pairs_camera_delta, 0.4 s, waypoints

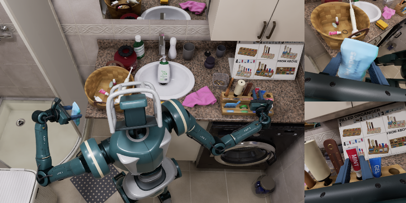R 622 -55 1577, 2 -81 59, 100 1 -2, 23. L -416 56 1448, 61 -9 79, 64 64 -42, 61. Base. Camera 2327, -2 -54 -84

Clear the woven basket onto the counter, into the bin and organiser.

R: position x=+1 y=-4 z=+14 rotation rx=+0.0 ry=+0.1 rz=+0.1 grip=-4 | L: position x=+0 y=+0 z=+0 grip=-2
